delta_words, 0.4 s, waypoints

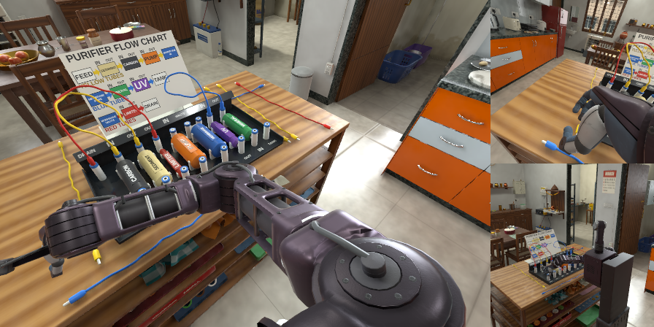R -376 449 170, -37 87 -32, -64 2 77, 16, tips 14 20 91, 14 59 91, 5 36 63, -8 34 56, -18 32 50. Base. Head -41 46. Camera 616, 0 72 70, 100 0 0

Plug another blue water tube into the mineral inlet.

R left 5 down 140 near 6 cw 1 tipleft 1 open 1t500500500i500501500m500500499r500500500l500500500 B500500500
